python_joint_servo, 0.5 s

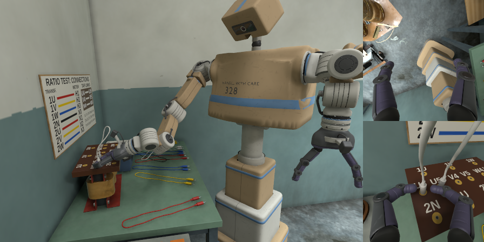R joints 49 5 -71 43 61 -71 136, 603 -350 200, 57 -71 -40, -78 -63 1, 25, tips 0 -21 130, 0 21 130. L joints 120 56 -128 142 -69 0 -72, 251 332 236, 0 0 -100, 47 -88 0, 126, tips 0 75 146, 0 -74 147. Torso joints 584. Base. Camera 880 400 531, -69 -69 -23, -70 71 -3
right.servo_j([0.857, 0.082, -1.246, 0.743, 1.065, -1.244, 2.378])
right.gripper.move(0.025)
right.move_thumb(0.000, -0.021, 0.130)
right.move_index(0.000, 0.021, 0.130)
left.servo_j([2.096, 0.975, -2.238, 2.471, -1.212, 0.005, -1.248])
left.gripper.move(0.126)
left.move_thumb(0.000, 0.075, 0.146)
left.move_index(0.000, -0.074, 0.147)
torso.move(0.584)
base.move(0.000, 0.000, 0.000)

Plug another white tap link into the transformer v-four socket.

right.servo_j([1.020, 0.090, -1.750, 0.923, 1.487, -1.749, 2.197])
right.gripper.move(0.026)
right.move_thumb(0.000, -0.022, 0.130)
right.move_index(0.000, 0.022, 0.130)
